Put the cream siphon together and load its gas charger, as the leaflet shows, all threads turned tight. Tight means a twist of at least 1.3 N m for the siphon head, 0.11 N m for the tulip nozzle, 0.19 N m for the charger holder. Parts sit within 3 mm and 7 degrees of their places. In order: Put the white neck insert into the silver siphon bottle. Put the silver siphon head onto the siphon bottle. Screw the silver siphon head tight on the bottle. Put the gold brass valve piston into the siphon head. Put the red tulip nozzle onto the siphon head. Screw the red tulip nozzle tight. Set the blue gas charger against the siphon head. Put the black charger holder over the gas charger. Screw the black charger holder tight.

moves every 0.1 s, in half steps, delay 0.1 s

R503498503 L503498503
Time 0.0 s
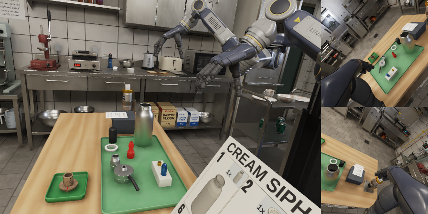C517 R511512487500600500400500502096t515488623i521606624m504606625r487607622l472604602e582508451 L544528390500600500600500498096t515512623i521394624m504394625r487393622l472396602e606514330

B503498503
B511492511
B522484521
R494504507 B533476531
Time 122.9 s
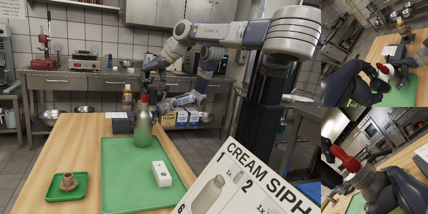C517 R490576439501518402400498498062t515510624i521591626m505583624r487589621l473596606e564575551 L496542433501600499593499463038t515480624i524427625m507427625r490460565l479461559e566489358

L500500500500406500500
L500498500500398500500
L500498500498394501500e418468579
L500500500497394499500e421474587
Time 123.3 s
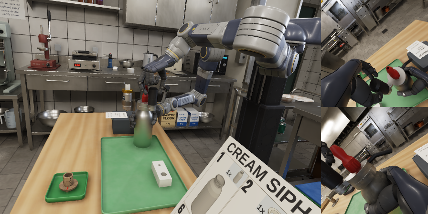C517 R490576439501518402400498498062t515510624i521591626m505583624r487588621l473596606e564575551 L496542433500600501594500534038t515480624i523427625m507427625r490460566l479461560e553489366

L503500501499392498500e432468593
L504498500497394499500t501499500e448460590
L504498500497410499500e464466575
L504498500499432498500t500497500i500503500m500503500e478478555
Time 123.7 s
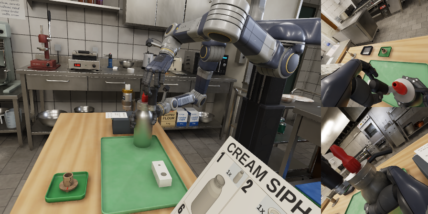C517 R490576439501518402400498498062t515510624i521591626m505583624r487588621l473596606e564575551 L496542433499600500543500590038t515480624i523427625m506427625r490460566l479461560e539482385

L504498499499456498500t500495500i500504500m500504500
Rt497526497i499493501 L502498499499478498500i500504500m500504500
L502500499500492500500t500501500i500504500m500504500
L502500499500498500500t500498500i500501500m499500500e501494502
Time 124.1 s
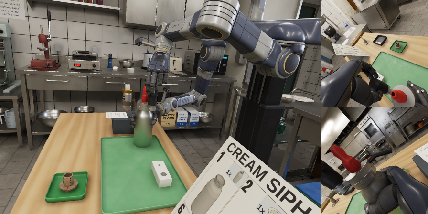C517 R490576439501518402400498498062t515510624i521591626m505583624r487588621l473596606e564575550 L496542433500600500516500599031t515477624i523431625m506431625r490460566l479461560e536480393

Lt501487497i500504499m500504499r500499498l500500498
Lt502481495i499506498m500506497r500500497l501500497
Lt502486497i500504499m500505498r500500497
Lt502485497i499505499m500507498r500500497l501499497
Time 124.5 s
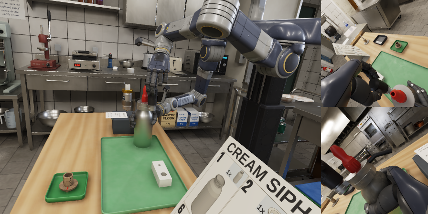C517 R490576439501518402400498498062t516510624i521591626m505583624r487588621l473596607e564575550 L496542433500600500516500599026t515474624i523434625m506432624r490460564l479461557e536479393

Lt502482495i499507498m500508497r500500497
L501498497500504500500t502479494i499508498m499510497r500500497l500500498
L501498497500512500500t502477492i499509497m499511496r500500497l500500498
L502500499500530500500t503475491i499510497m500512496l500500498
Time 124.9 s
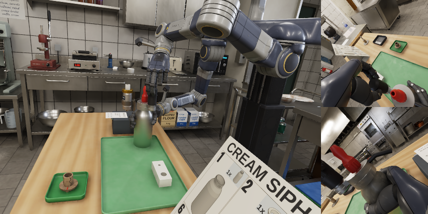C517 R490576439501518402400498498062t516511624i521591626m505584624r487588621l473596607e564575550 L496542433500600500518500598026t515474624i523434625m506432624r490460560l479460555e536479393

L504500499500550500500t502474491r500499497l500499498
L502498499500576500500l500499498e535484451
L501500497500596500500t501476492e548500429
L501500497500604500500t501477492i498509497m499510496r499499499l500499499e557526411
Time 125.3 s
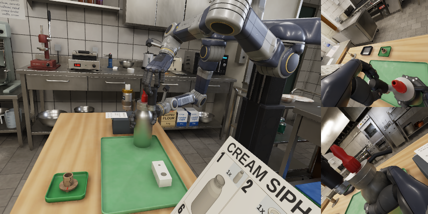C517 R490576439501518402400498499062t516511624i521592626m505584624r487588621l473596607e564575550 L496542433501600500559500580025t516474624i524434625m506433625r490459557l479459552e540477386

L502500499500606500500t500479493
L500500500501606502500t500480494i499508498m500509497r500499499e574536413
L500500500503604501500t500479493r500498499
L502500499501596502500e568548436
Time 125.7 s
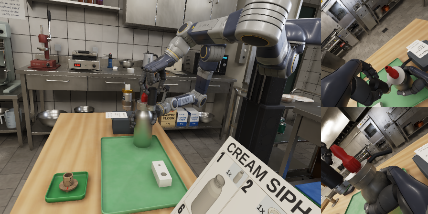C517 R490576439501518402400498499062t516511624i521592626m505584624r487588621l473596607e564575550 L496542433501600499599499515025t516474624i523434624m506433624r490458556l478458551e554483368

L500500500501590502500
L499498503501586502500
L498498501503586501500
L500500500502586499500
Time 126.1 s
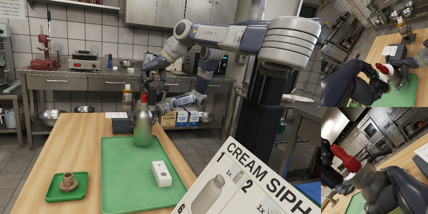C517 R489576439501518402400498499062t516511624i521592626m505584624r487588621l473596607e564575550 L496542433500600499587499450025t516474624i524434625m506433625r490457556l478458551e565494358

L500500500500592500500t499479493e473582512
L501500502501598502500
L501500502502602499500
L501500502500606500500e431518551
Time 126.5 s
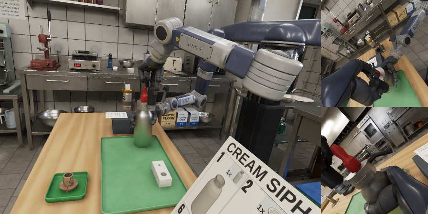C517 R489576439501518402400498499062t516511624i521592626m505584624r487588621l473596607e564576550 L496542433500600499534500406025t516473624i524434625m506432625r490457556l478458551e561510359

L501500504500608500500t498480493e424488560
L501500504500608500500
L501500504500594500500e433482567
L501500502499574498500t499482495e452472554
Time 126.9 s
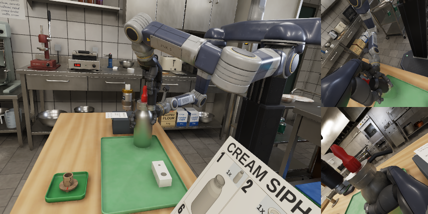C517 R489576439501518402400498499062t516511624i521592626m505584624r487588621l473596607e564575550 L496542433500600500457500410025t516473623i524434625m506432625r490457556l478458551e546510371

L501500502499550498500t499492498i499504499m500504498e471468536
L501498502500528500500t500501500i500499500m500499500
L501500502500508500500t500501500i500498500m500498500e494486507
L503500501500494500500t500502500i500497500m500497500e503486497
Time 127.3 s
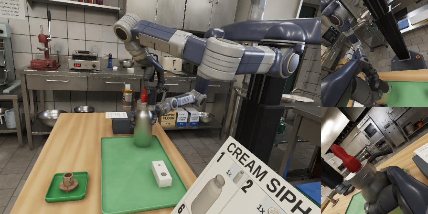C517 R489576439501518402400498499062t516511624i521592626m505584624r487588621l473596607e564575550 L496542433500600500431500427028t516475624i524433625m506431625r490457556l478458551e539505379

L503500501500476500500t500503500i500497500m500497500e518492479
L503498501500454500500
L502498499498430501500
L502500499498408501500t499501500i500498500m500499500r500502504l501502502
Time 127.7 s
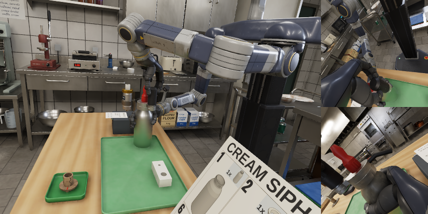C517 R490576439501518402400498498062t516511624i521592626m505584624r487588621l473596607e564574551 L496542433500600500452500412034t516478624i524429625m506428625r490457556l478458551e542503375

L502500499501398502500t499501500r500501503l501503503
L503498501503394501500r500502506l500502505e578492439
L501498502503396501500t500501501r500500504
L501498502501402502500i500499501r500500504l500500503e558446468
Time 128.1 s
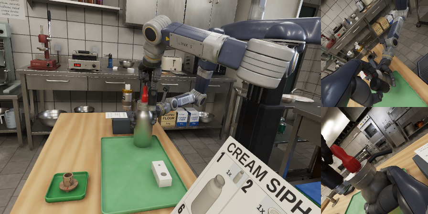C517 R490576439501518402400498498062t516511624i521592626m505584624r487588621l473596607e564574551 L496542433501600499527499404036t515479624i524428625m506427625r490459561l478461555e557504361

L501498502501408502500m500499501r500500502
L503500501500414500500r500500502l501500502
L503500501500420500500r500500502e504460505
L501500502500420500500l500500502e480502510
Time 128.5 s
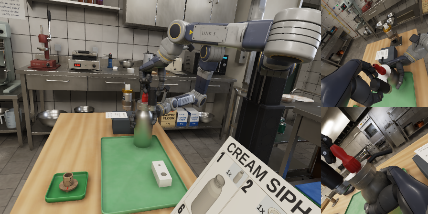C517 R490576439501518402400498498062t516511624i521592626m505584624r487588621l473596607e564575551 L496542433500600499581499442038t515479625i524427626m506426626r490459564l479461558e567490357

L501500502501416502500r500501501l500500501e459532515
L500498500501412502500r500501501e447516528
L500498500500402500500
L500498500499396498500
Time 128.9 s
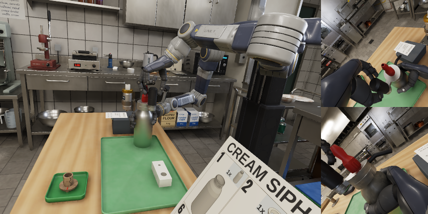C517 R490576439501518402400498498062t516511624i521592626m505584624r487588621l473596607e564575551 L496542433500600500600500502038t515480625i524427626m506426626r490460566l479461559e560492361

L501498502500394500500e420468583
L502500499497392499500e424472590
L502500499497392499500e437462594
L504500500497400499500e455454587
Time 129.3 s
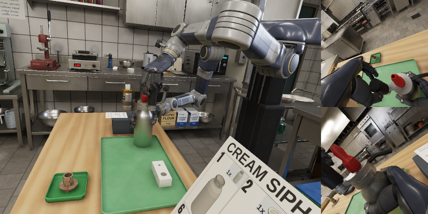C517 R490576439501518402400498498062t516511624i521592626m505584624r487588621l473596607e564575550 L496542433500600501568500573038t515480625i524427626m506426626r490460566l479461559e544486377

L504498500499418498500e472464568
L504498500499442498500t500494500i500507500m500506500e484476549
L502498499499466498500
Rt497525498m499499500 L502498499500484500500t500494500m500506500
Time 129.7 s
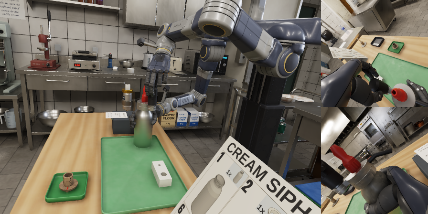C517 R490576439501518402400498498062t516511624i521592626m505584624r487588621l473596607e564575551 L496542433500600500520500598032t515477625i524431626m506430626r490460566l479461559e537478392

L502500499500494500500t500494499i499503499m500502499
L502500499t501486496i499506498m500505497r500500497l500499498
Lt502482495i499507498m499507497l501500497
Lt502484495r500500497l501499497
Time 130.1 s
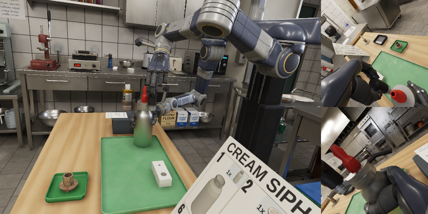C517 R490576439501518402400498498063t516510624i521592626m505584625r487588621l473596607e564575551 L496542433500600500516500599027t514475624i524434625m506432625r490460564l478461558e536478393

L502498499500502500500t502488497i499504499m500505499r500500497l501499498
L502498499500506500500t502489497r500500497l500500498
L502498499500518500500t502488497m500505498r500500497l500500498
L504498499500538500500i499505499r500500497l500500498e518486479
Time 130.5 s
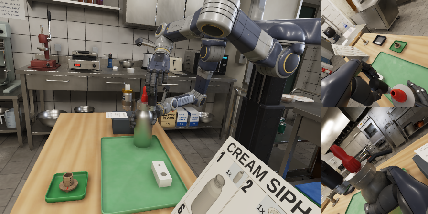C517 R490576439501518402400498498063t516510624i521592626m505584625r487588621l473596607e564575550 L496542433500600500519500598026t515475624i523434625m506432625r490460561l479460555e536478393

L504498499500560500500t500487497l500499498
L502500499500584500500t499486496i499506498r500499498l500499498e534510436
L500500500500600500500t499484496i499507498m500506498l500499498
L502500499502606499500t499482495i499508498m500507498r500499498e557542406
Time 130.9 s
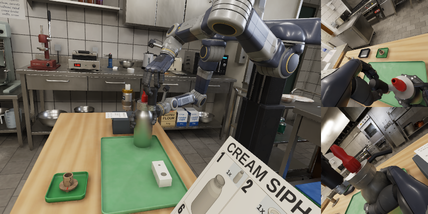C517 R490576439501518402400498498063t516510624i521592626m505584625r487588621l473596607e564575550 L496542433500600500566500575026t516474624i523434625m506433625r490459558l478459552e541477385

L502498499502606499500t500478493i499509497m500508497r499499499l500499499
L500498500501602502500r499499499
L500498500501600502500t500479494r500499499
L501498502503594501500t500478493i499510497m500509496r500498499e563552445
